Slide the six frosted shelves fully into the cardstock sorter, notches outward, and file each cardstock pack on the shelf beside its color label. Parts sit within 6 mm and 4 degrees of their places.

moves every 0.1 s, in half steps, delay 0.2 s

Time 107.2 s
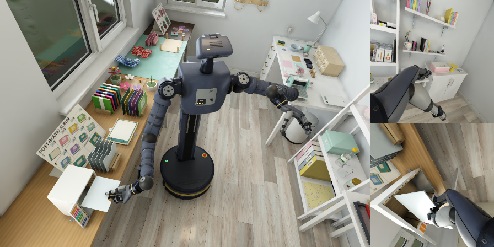C547 R418770365403493478492600503000t515540624i524554626m506554625r490543556l478542550e463756449 L645682413495558419404520520096t515512623i521394624m504394625r487393622l472396602e678697503

hold
hold
R498500502
R494498503
R491498504498502500500
R489500504
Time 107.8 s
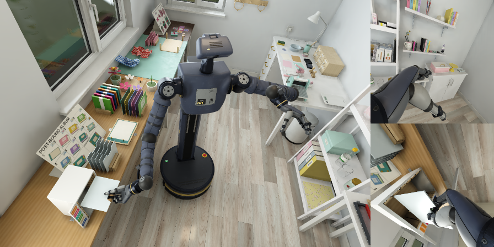C547 R418769365403493478492600503000t515540624i524554626m506554625r490543556l478542550e462756449 L645682413495558419404520520096t515512623i521394624m504394625r487393622l472396602e678697503

R488500502
R488500502
R490500502
R490500502t500512495m500495498
R490498502
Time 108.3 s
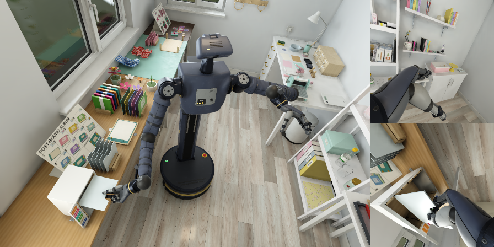C547 R415769366403492479492600502000t515540624i524554626m506554625r490543556l478542550e461756449 L645682413495558419404520520096t515512623i521394624m504394625r487393622l472396602e678697503

hold
hold
hold
R481500506
R461500510
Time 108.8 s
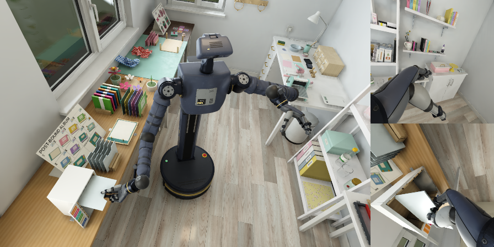C547 R413769366403492478492600502000t515540624i524554625m506554625r490543556l478542550e460756450 L645682413495558419404520520096t515512623i521394624m504394625r487393622l472396602e678697503

R445500511
R441500511500498500500e478496512
R439500512500498502500
R441500511503500506500
R441500511503500514500
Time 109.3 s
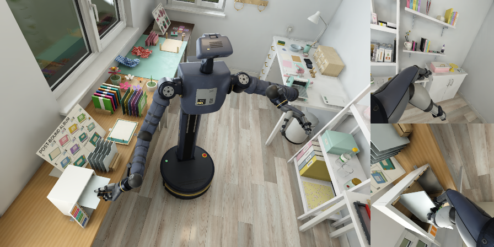C547 R403769368403492478492600502000t515540624i524554625m506553625r490543556l478542550e455755452 L645682413495558419404520521096t515512623i521394624m504394625r487393622l472396602e678697504

R441504511504500520500
R445504511504500520500
R451502509503498518500
R465502507503498514500
R476500505502500510500
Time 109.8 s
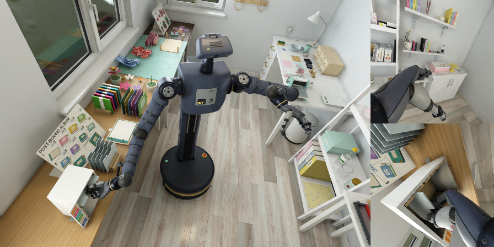C547 R387770371404481478479598504000t515540624i524554625m506553625r490543556l478542550e448752454 L645682413495558419404520521096t515512623i521394624m504394625r487393622l472396602e678697504

R488500502
R496500501500500502500
hold
hold
Rt500510497i499495498m500498499
